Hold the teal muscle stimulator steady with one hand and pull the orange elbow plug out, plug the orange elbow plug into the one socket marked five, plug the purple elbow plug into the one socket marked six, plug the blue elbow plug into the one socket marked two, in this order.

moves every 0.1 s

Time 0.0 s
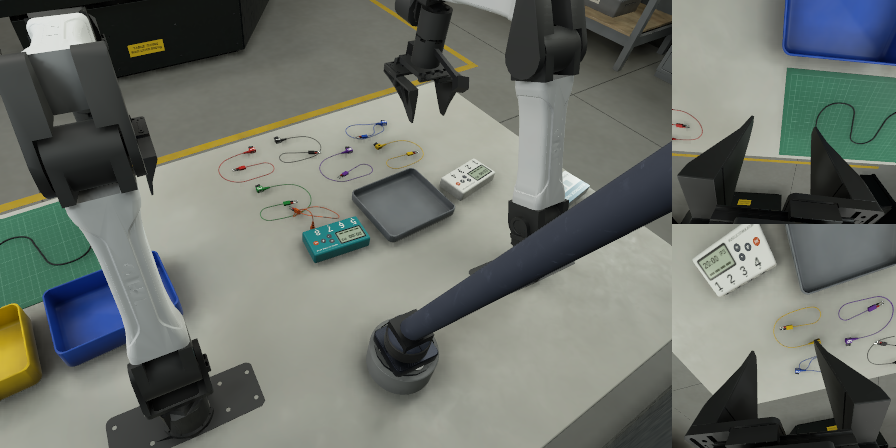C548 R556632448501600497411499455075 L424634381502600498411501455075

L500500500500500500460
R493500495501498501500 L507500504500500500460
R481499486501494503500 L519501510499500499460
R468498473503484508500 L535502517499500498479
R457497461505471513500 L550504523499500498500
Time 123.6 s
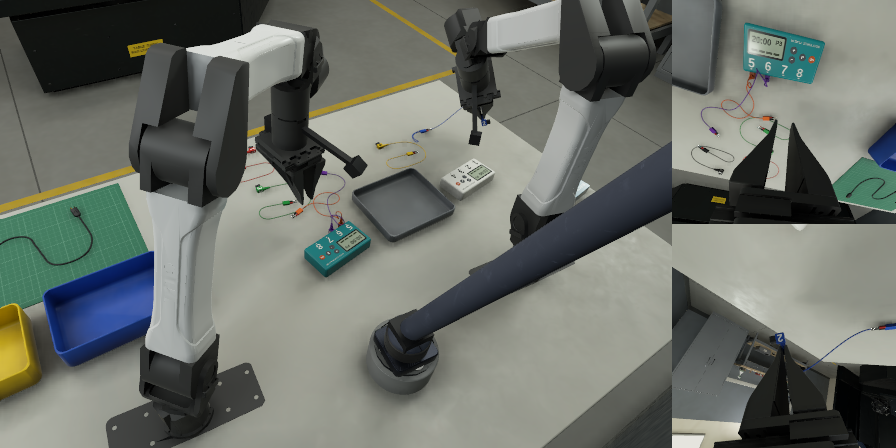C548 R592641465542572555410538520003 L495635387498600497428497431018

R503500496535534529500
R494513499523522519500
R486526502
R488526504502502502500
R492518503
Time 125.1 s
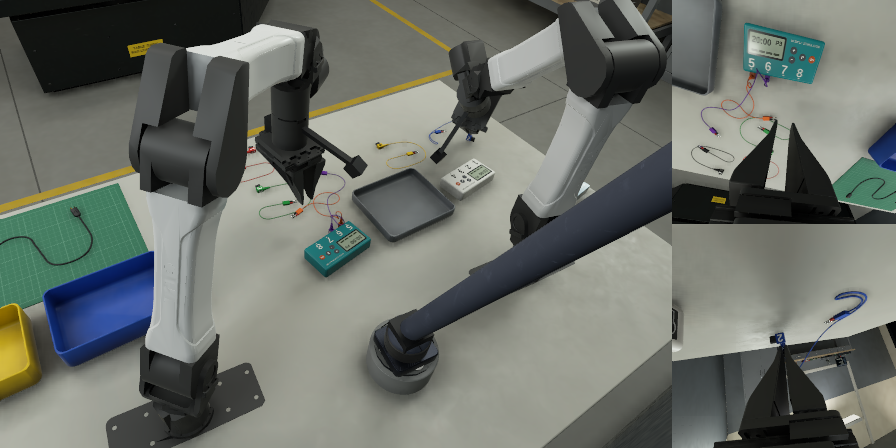C548 R588652466542565563417500555003 L495635387498600497428497431018

R501506499
hold
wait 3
R500500500500500500500
R500497501500500500514
R501496501
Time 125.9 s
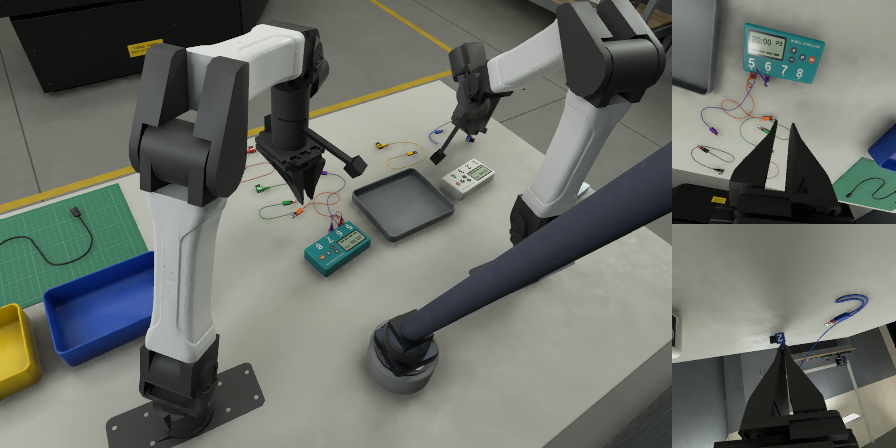C548 R588653466542565564417500555008 L495635387498600497428497431018

R499496501501500500500
hold
R500496501
R495491492
R491486485498498499500
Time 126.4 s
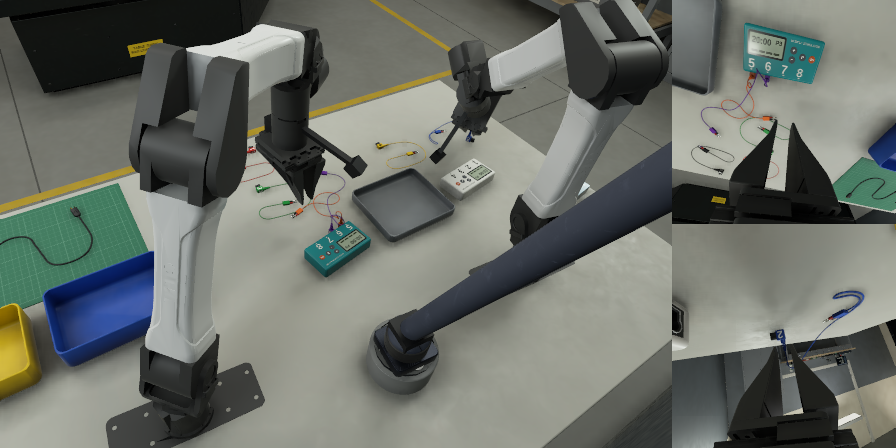C548 R587652465542564564417499555017 L495635387498600497428497431018

R489486489485487493500
R492491500471475488500
R493492509464464487500
R493494510461457488524
R496497508460453491500
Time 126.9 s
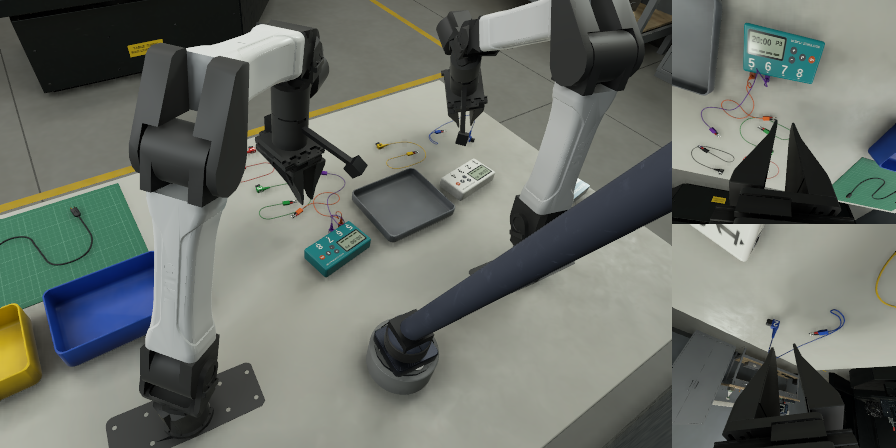C548 R583646466528586543405532496035 L495635387498600497428497431018

R498500507461452495500
R500501506464452500500
R500502506467453504500
R502503505474459507500
R504505504480468508500
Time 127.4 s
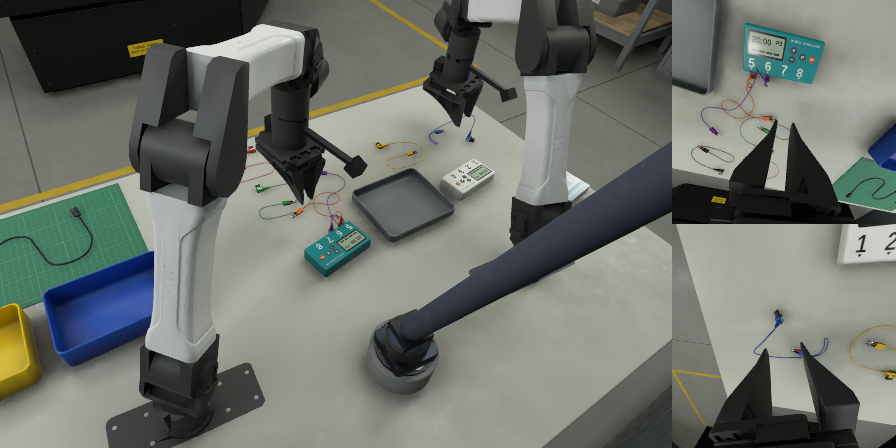C548 R582647468506600505440508420041 L495635387498600497428497431018

R506505501489480506500
R506505501496491503500
R504504500
hold
hold
hold
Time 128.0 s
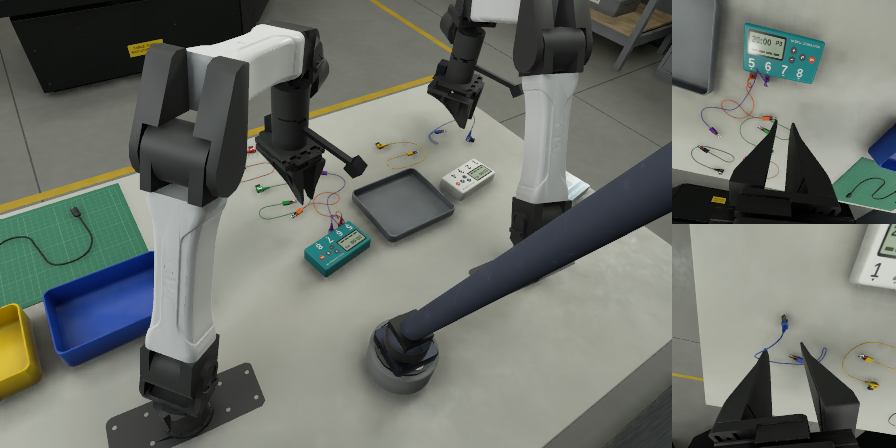C548 R584648469502600499450500413041 L495635387498600497428497431018

R502504497
R503507495499501501500
R502514495498501501500
R502519497499501500500
R504517498
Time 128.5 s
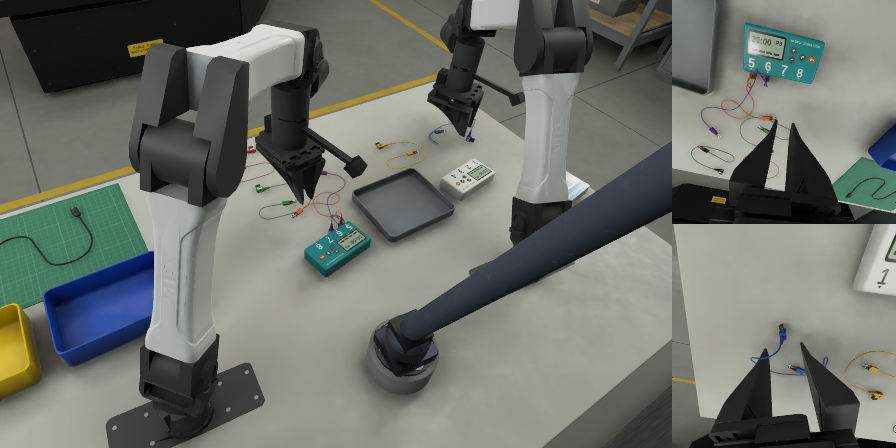C548 R585654467502600498449499414041 L495635387498600497428497431018

R506512497500500501478
R505509497
R504509497
R501509498500500500500
R500509500500500500500
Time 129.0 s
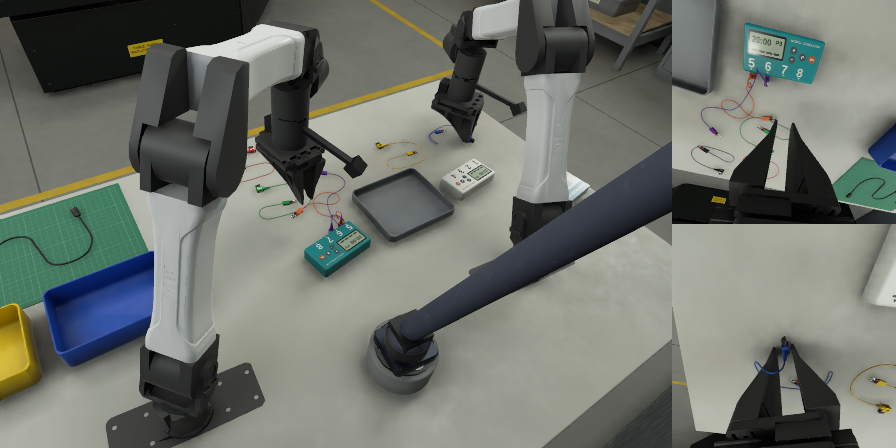C548 R587658466502600497449498414019 L495635387498600497428497431018

R501510500
R501511500
R500512500
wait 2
R502500499501502499500
R504491499501504499500
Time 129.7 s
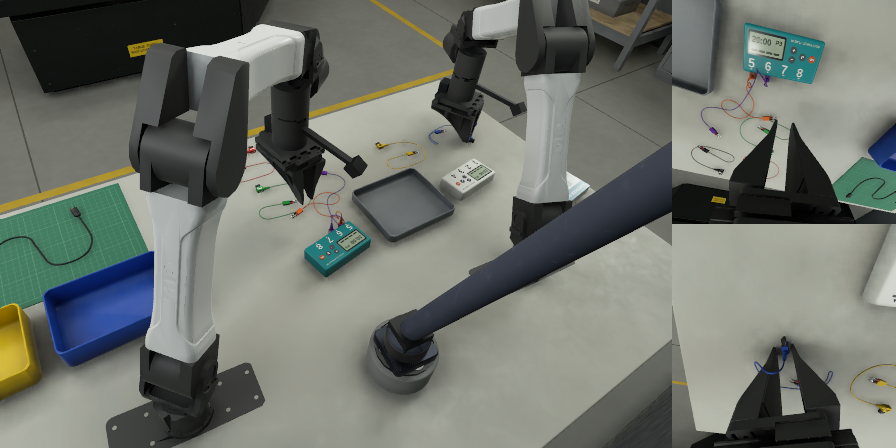C548 R587657466502600498449499414019 L495635387498600497428497431018

R504491498501504499500
R502495500502502500500
hold
hold
hold
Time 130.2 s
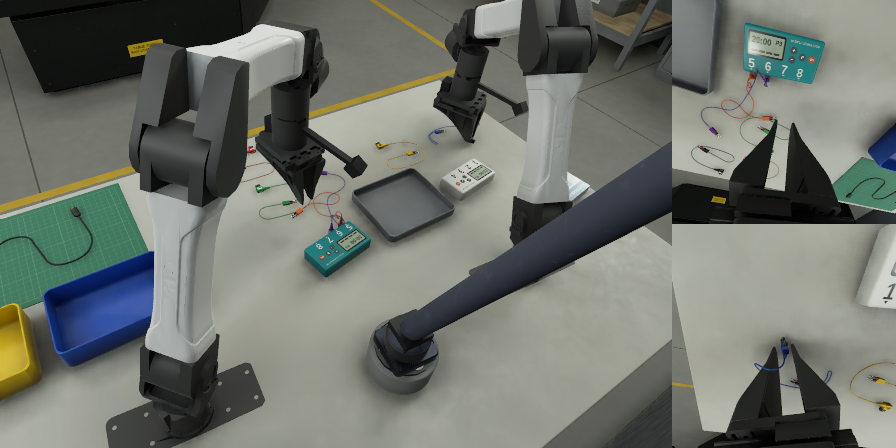C548 R588656465502600497446499416019 L495635387498600497428497431018

R498496503502500501500
R495495503502500501489
R497494503502500501500
hold
hold
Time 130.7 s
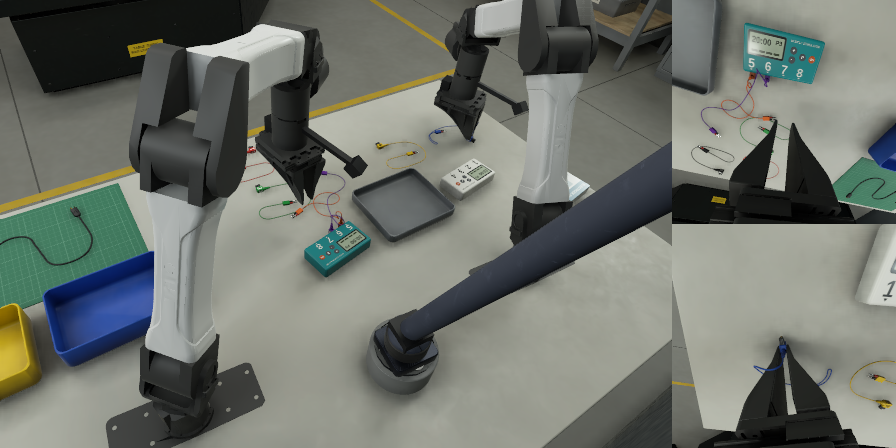C548 R587656465502600498446499416007 L495635387498600497428497431018

R498498503
R498506501500500501500
R498514499499500501500
R497517496498500501500
R498519495497500501500
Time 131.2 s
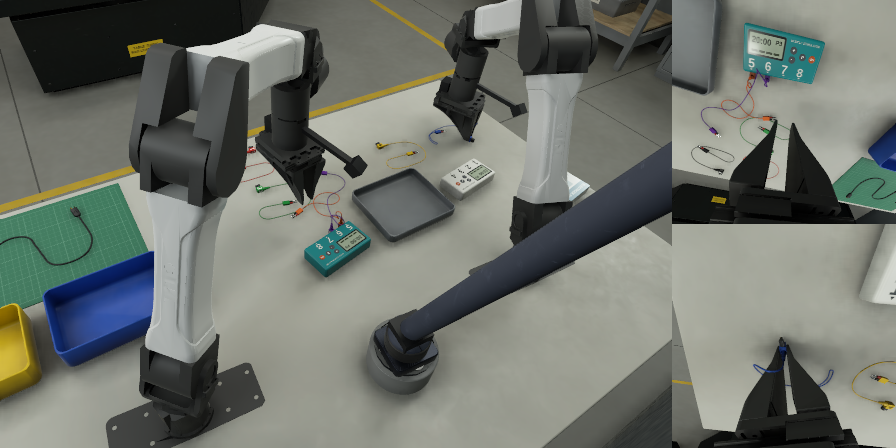C548 R587657466501600499446499416008 L495635387498600497428497431018

R497518494
R498517494495500501492
hold
hold
hold
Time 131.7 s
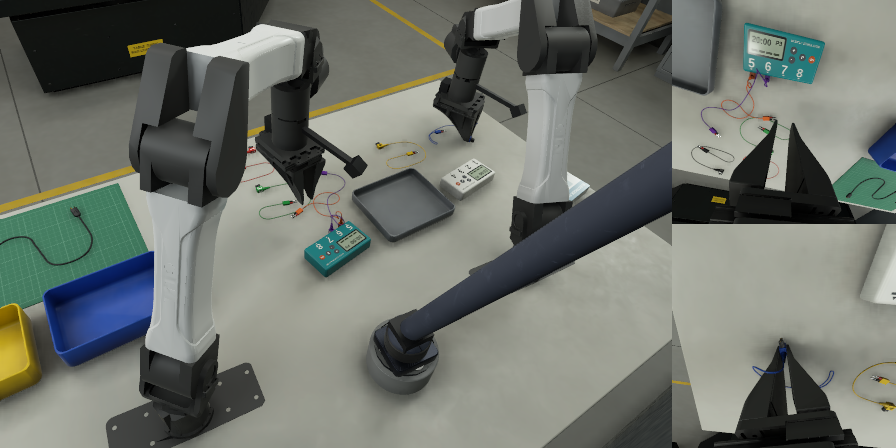C548 R587658466501600498446499416008 L495635387498600497428497431018

R497517494496500501500
hold
hold
R498517494496500501500
R498515494
R498512495497500500500
R499509495498500500500
R499509496
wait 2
R497492496499500500500 L501491501
R493478494500501500500 L504482503500501500500
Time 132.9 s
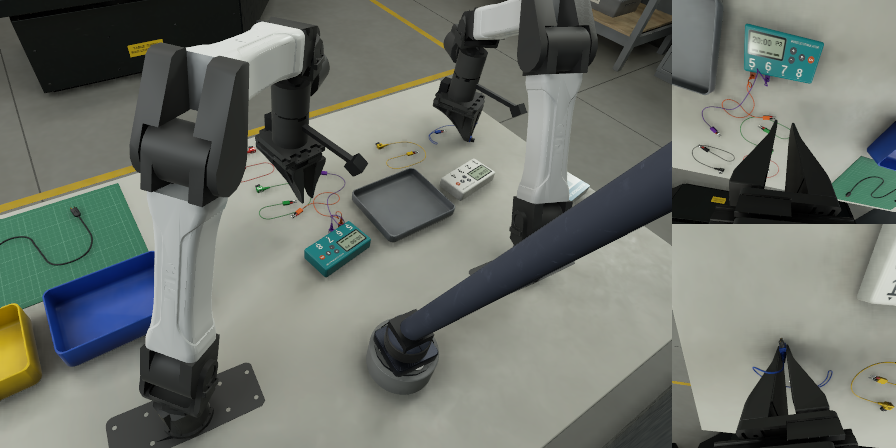C548 R586656464502600498446499416007 L495633387498600497427497431018

R482477482502507500500 L518480513503508498500
R473485471503513500500 L534487523507518497500
R471495460502516499500 L548497531512530495500
R476503458501517499500 L556503534516538494500
R485508462501514499500 L559506533519543494500
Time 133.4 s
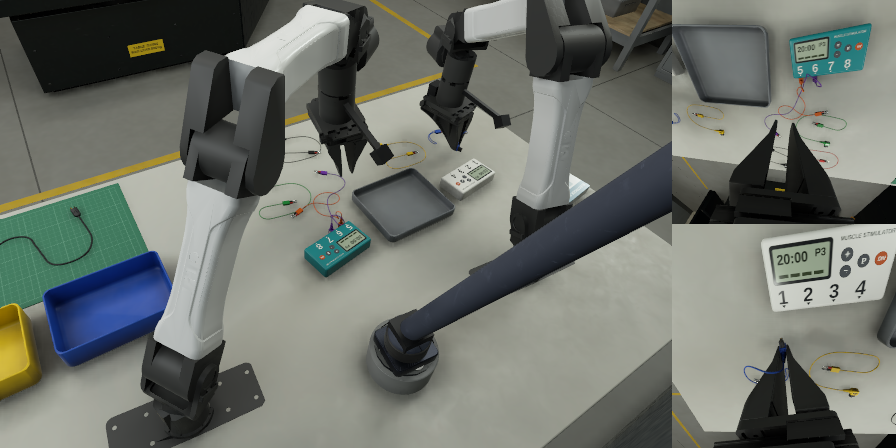C548 R575653448502600499429501430007 L515629400508599515406512468018

R493509469500510500500 L562507531521545495540
R499506479 L563507526522545496540
R502503489501502500500 L564508522523543496540
R502501495 L567509517524542497527
L569510514524541498500
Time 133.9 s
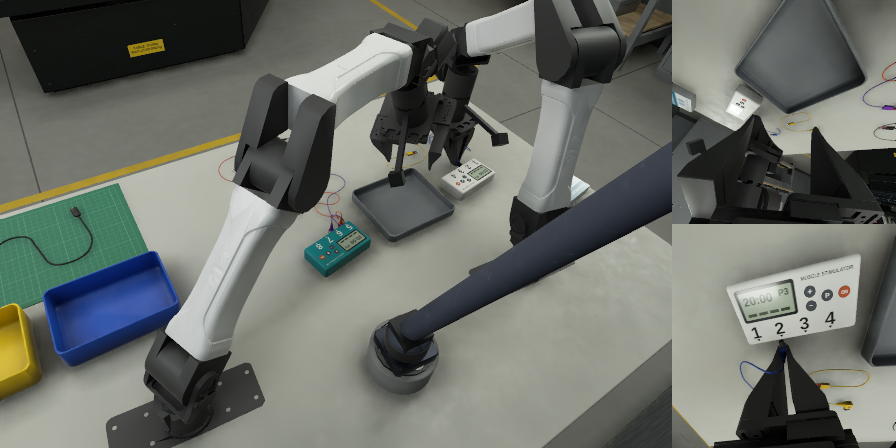C548 R575656441502600499424501435007 L542632411531588535409516538075

R499500499 L567509511523536498500
L562508510521531498500
L546507506514521499500
L530507503508511501500
L516505500
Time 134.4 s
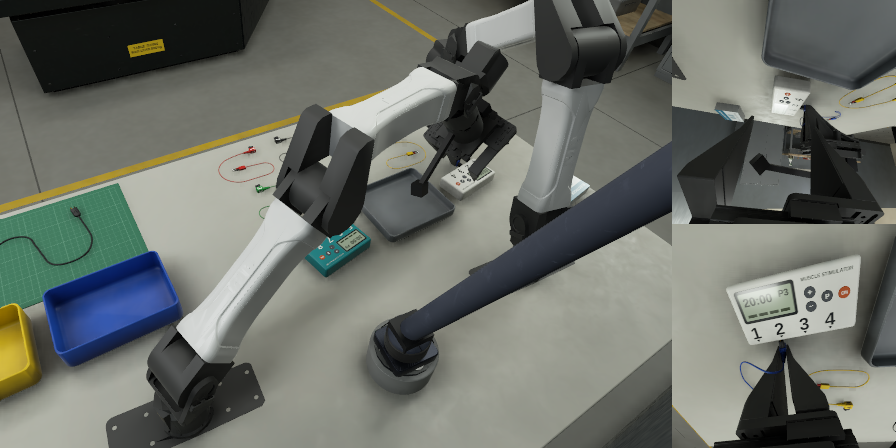C548 R575656441502600499424501435007 L567635416549577542435500576075

L507503500
hold
L500503500499500500500
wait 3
L499506504499499500500
R500499501 L498510508499499499500
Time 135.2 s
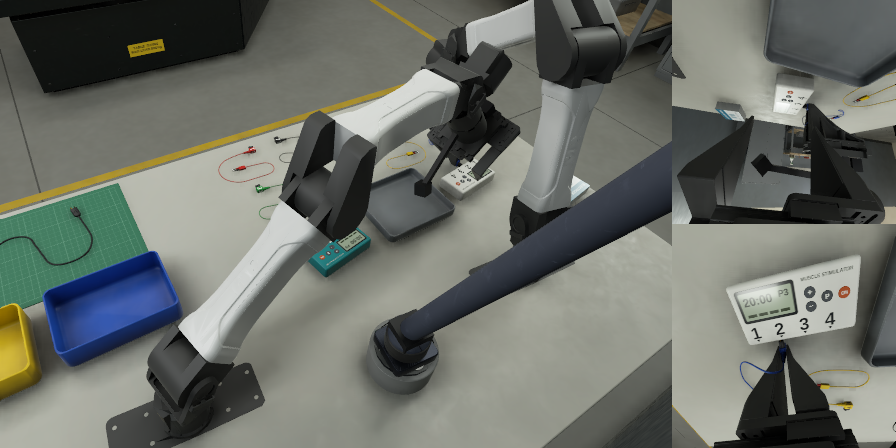C548 R575656441502600499424501435007 L568636417549576543435500576075

L499516509499499498500
L500522509499498498500
L500527506499498498500
L501526504
L501524503
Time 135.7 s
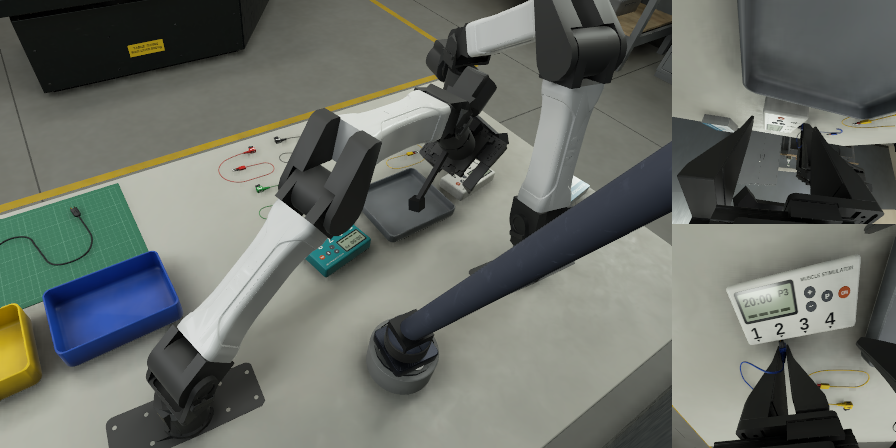C548 R575656441502600499424501435007 L568647420550575543433502574075

L501518502501500499493
R500499501 L501512502501500499500
L499511501499500500460
L499506500499500500460
L499504500500500500490
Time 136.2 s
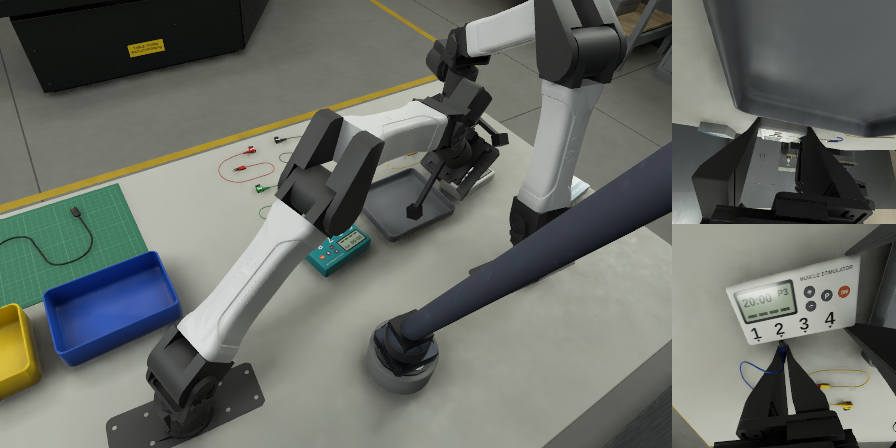C548 R575656441502600499424501435007 L569652420550575543433502574060

L499505501499500500490
L499506500499500500490
R498500500501499501500
R496501499502499503500 L498507500499500501500
R497501499 L495515496496500503500
R498501499501499502500 L491524491494500505500
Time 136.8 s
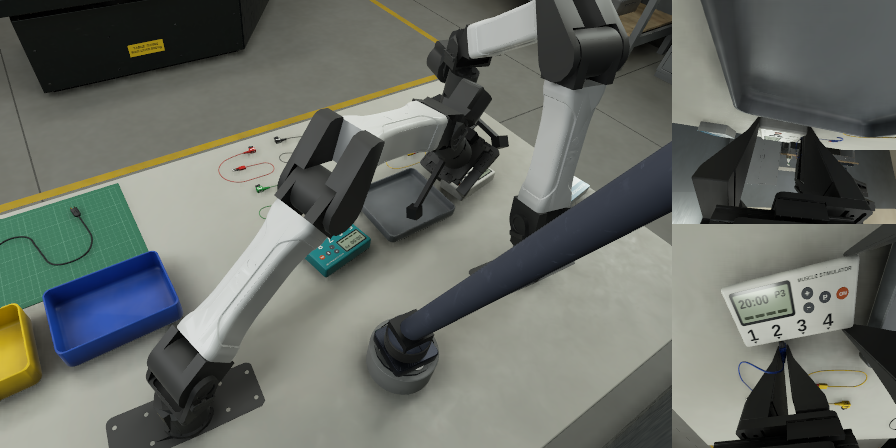C548 R574656440500600500424500435007 L569652420550575543433502574060

L485536486491500508500
L479546481488499511500
R498499500 L478548479
L478548479487499511500
hold
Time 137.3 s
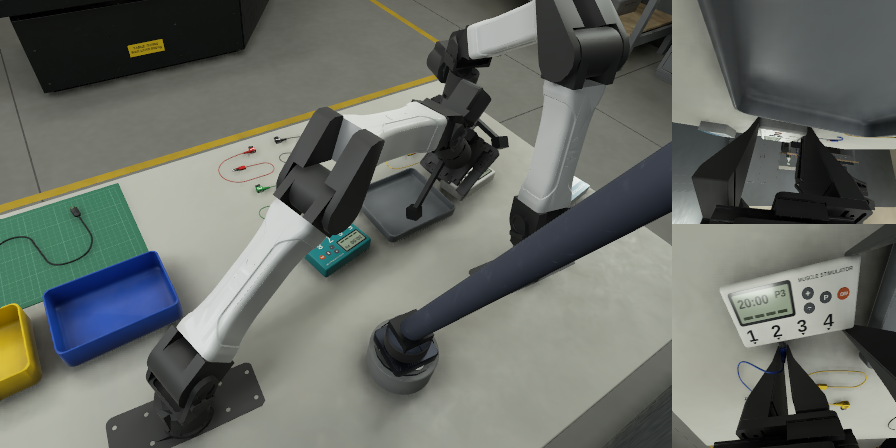C548 R574657440500600500425499433007 L569653420551575543433502575060

hold
R500498500501499500500 L478548480487499512500
R501498499502500499500
R503499499 L477551478486499512500
R504499498 L475554476485499513500
R502499498 L473558475484499514500
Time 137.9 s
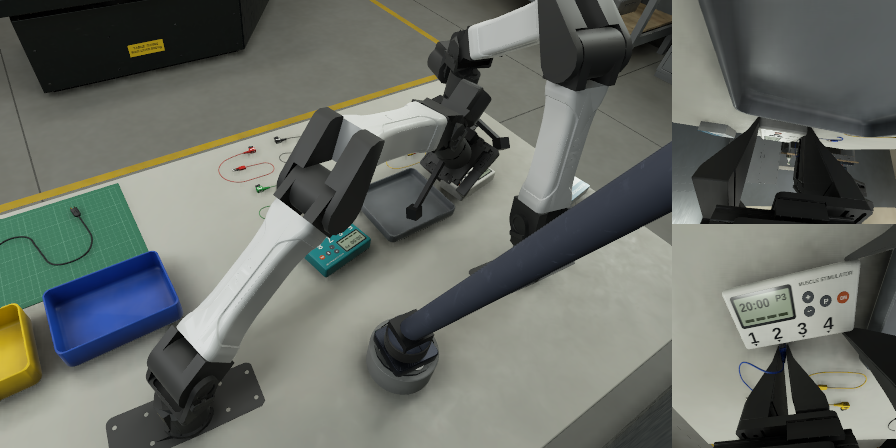C548 R575656440501600501425501434007 L569653420550575543434502575060

R503499497500499499500 L472561474484499515500
R506500493497500498500 L467563477484497517500
R509499487495500497500 L462565480484496518500
R511496484493500495500 L459565482484495518500
R513493480491500494500 L456564485485494518500
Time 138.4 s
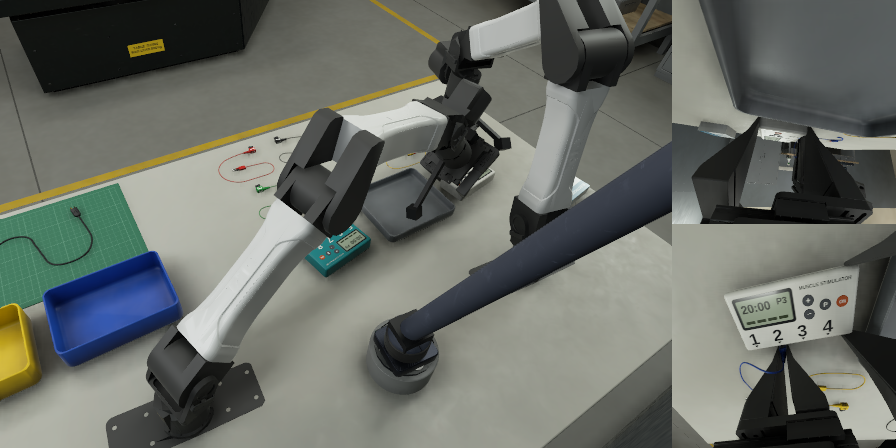C548 R576656439501600500425501434007 L568653420550575543433501574060

R514497481
R515501481490500494500 L456565485485493519500
R513503480
R512504478
R510502476
R510499474491501494500
R512496476
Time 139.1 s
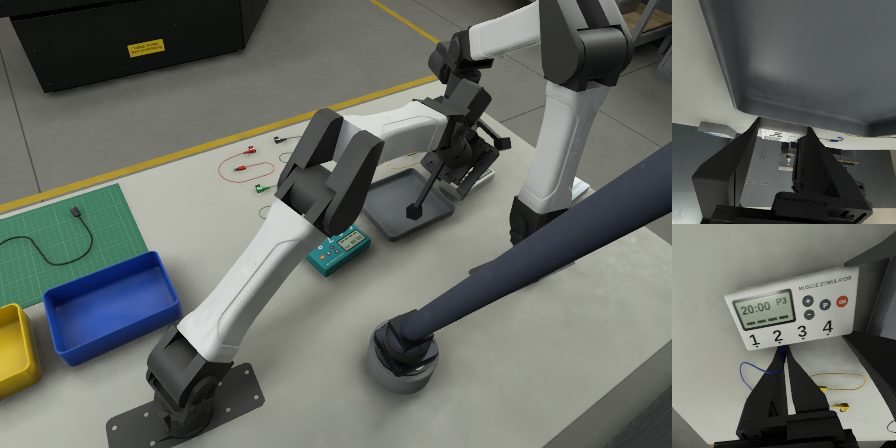C548 R576656439501600500425501434007 L568653420550575543433501574060

R514494476 L455564486
R519495466485500492500 L448563493487491520500
R525496454480500489500 L441562500489488521500
R530492443473499485500 L432562508491484523500
R536486432467498481500 L424561516492481524500
R541481424462499478500 L417560522494479525500
R545476417459502476500 L412558527495477526500
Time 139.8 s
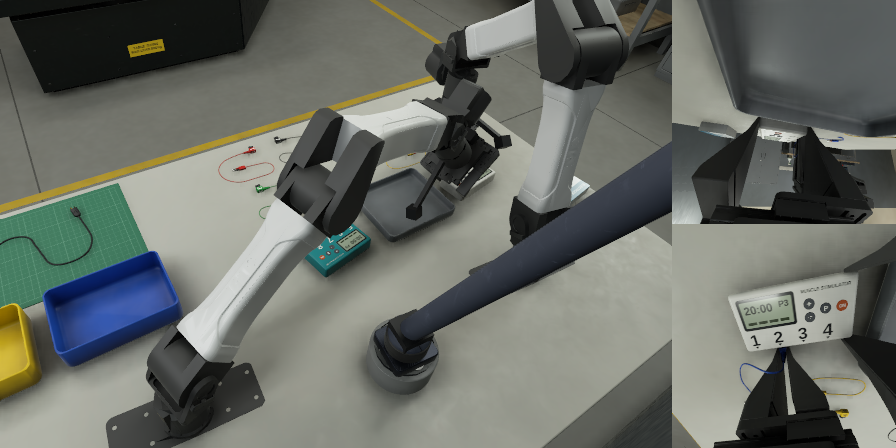C548 R577656437505600495426501432007 L568653421549575544433501574060

R548474411459505477500 L409557531496475526500
R549473406461506479500 L408555533497474526500
R549476404464503482500 L407554535
R547479404465499485500
R546478407461496482500
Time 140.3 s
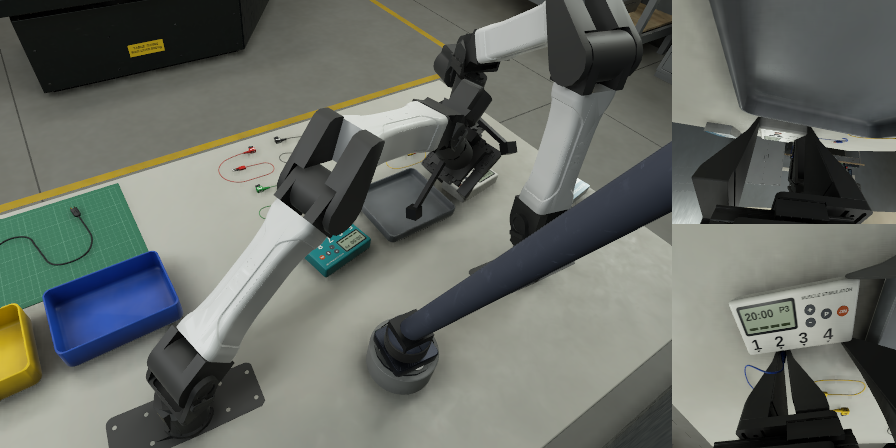C548 R579656435502600500425501434007 L568653420550575542435502576060

R545476408456495478500
R545474410454498475500
R543474415455500475500 L407555536498472526500
R533481431466501482500 L418558525495476525500
R523489448478501490500 L429561515492481524500
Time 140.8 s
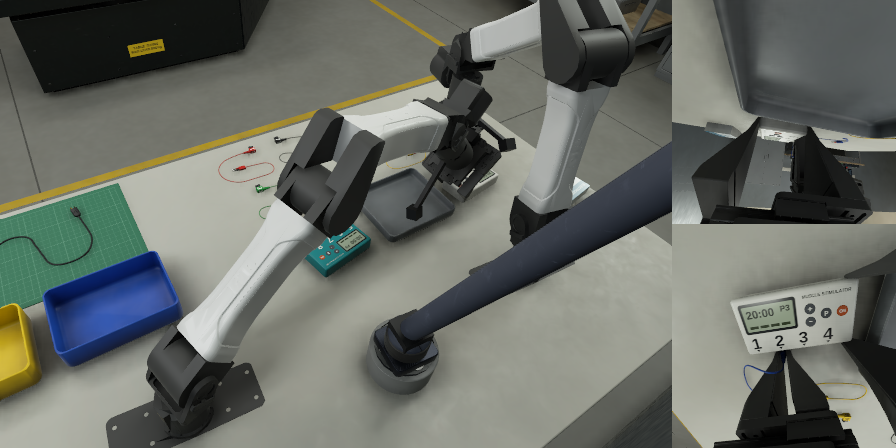C548 R579656435505600495425501434007 L569653420551575542435502576060

R522491451480501491500 L431562513492482523500
L431561514
R522491450 L431562514
hold
R521492452479500490500 L434560513
R519494461483501491500 L447551510493486518500
R516497472487501493500 L462543505493490513500
R508499488494500496500 L472541496492494511500
R500500503500500500500 L481542487490497510500
R495500512504500502500 L484542483489498509500
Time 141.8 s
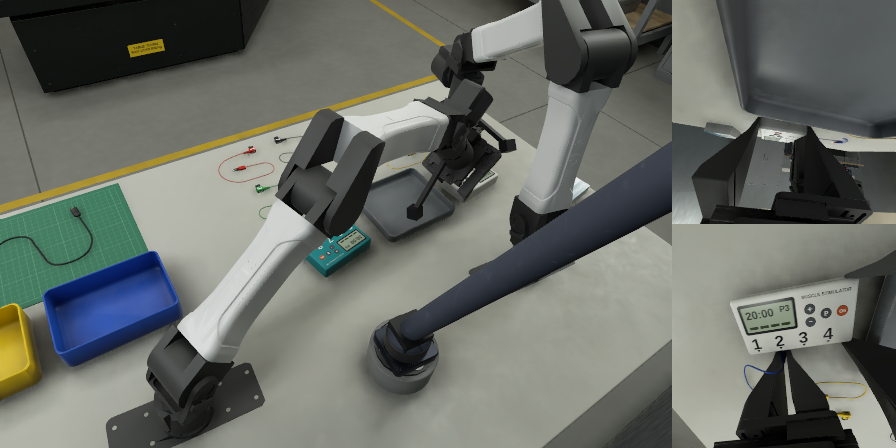C548 R578656436503600498425501434007 L570653419552575541435503576060

R491500518506500503500 L486542481489499509500
R492500519507500503500
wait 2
R495499510504500502500 L490523495494498505500
R497498503501499501511 L495506505499497501516
R497498502 L500501501500500500500
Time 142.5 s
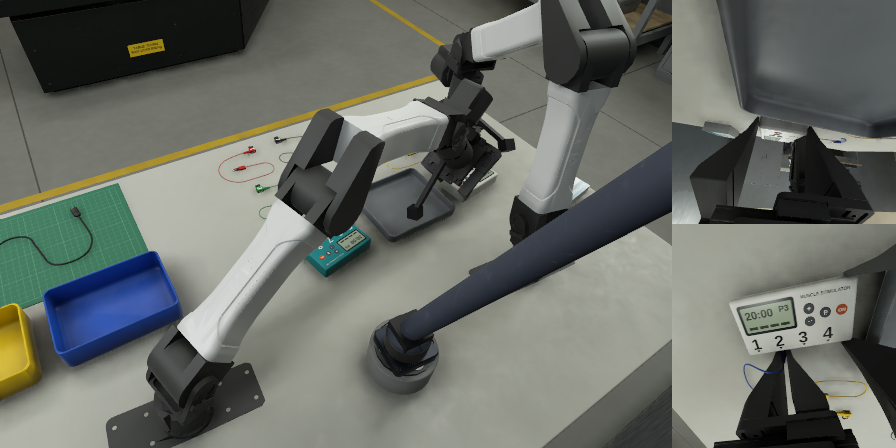C548 R577656436504600498425501434015 L569652419551575542434503575073

R497496503 L503499496499502500500
R496486505 L501499497
R495473505501500501500 L500497500500501500500
R495459506 L500487499
R495451508 L499474495
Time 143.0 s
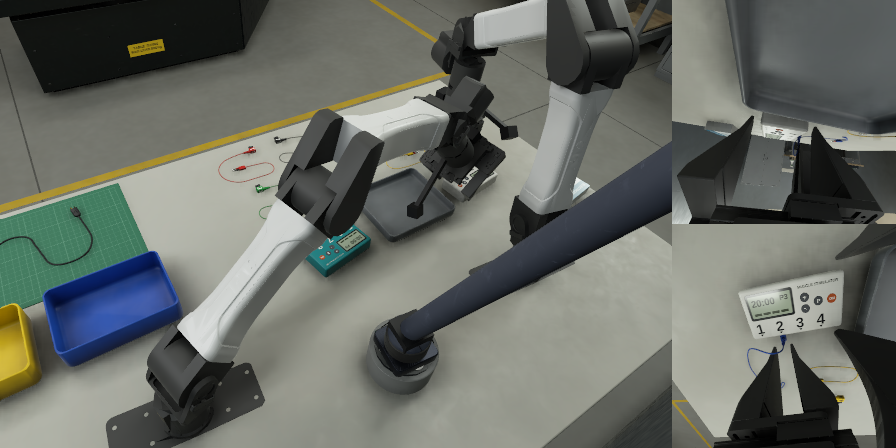C548 R576647438503600498425501434018 L570650418552575540436503577075

R495456517 L487462489
R495466522499500500532 L478455478501500499500
R498475510 L469449467501500499500
R504481492 L468450465501500499500
R508491474499500501500 L481466477500500500500
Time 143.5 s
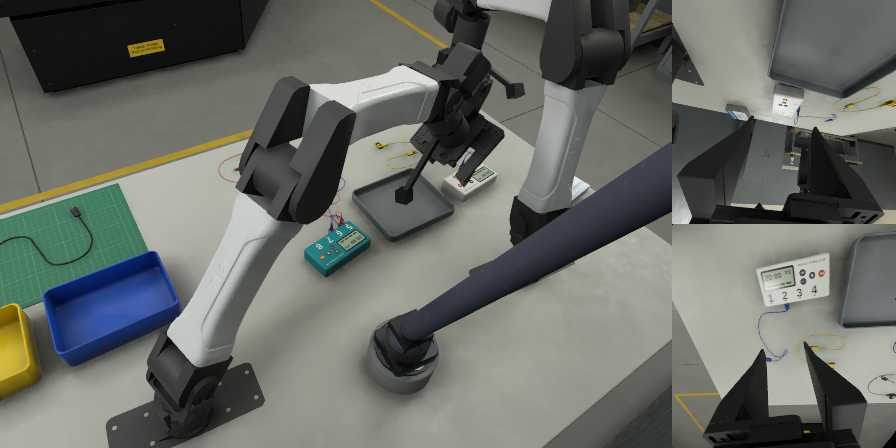C548 R576631443504600498425501434050 L559630408552575541436503576075

R508501465501500501500 L496486494
R509506464 L509508507
R508507471 L514518512
R504505481 L513516511
R502504487 L509508508
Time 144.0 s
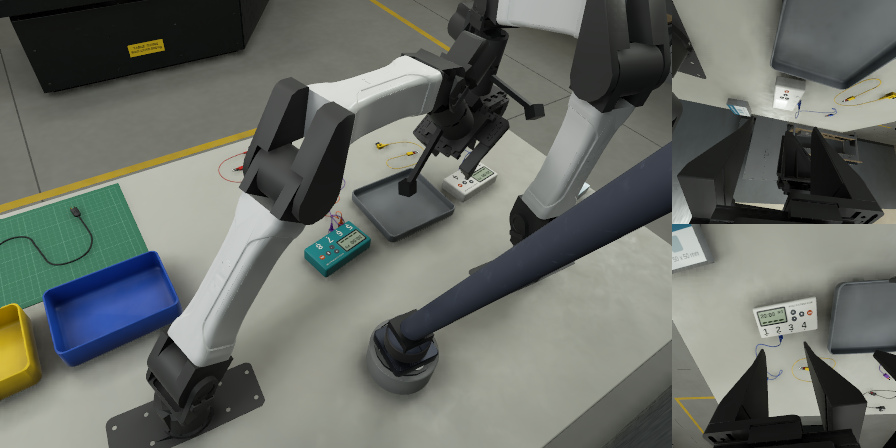C548 R580633429503600498425501434050 L562630410552575541436503576075

R501502493
hold
L501502500
hold
hold
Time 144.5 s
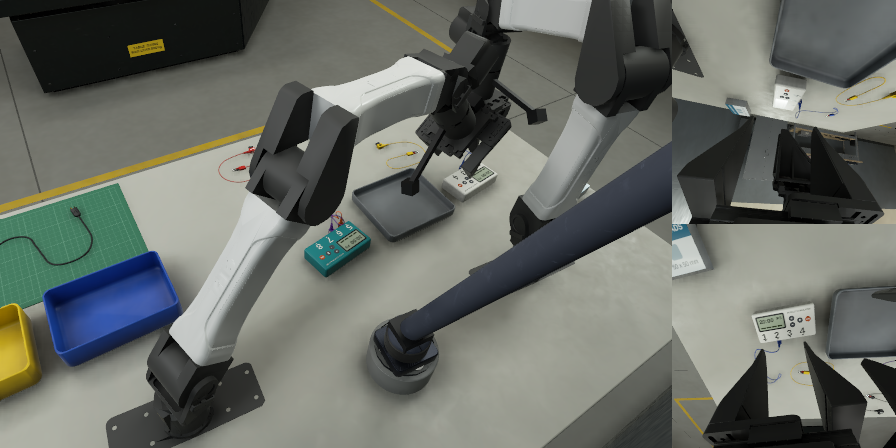C548 R580634427503600498425501434050 L563630411552575541436503577075

hold
hold
hold
hold
hold
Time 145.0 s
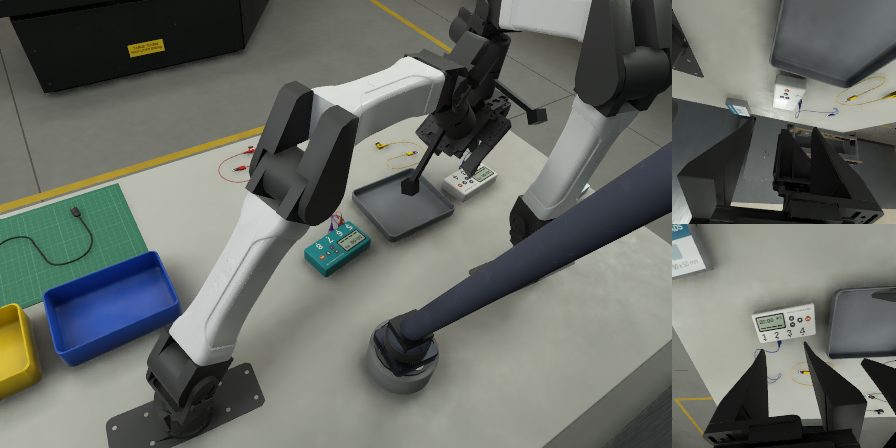C548 R580634427503600498425501434050 L563630411552575541436503577075

done
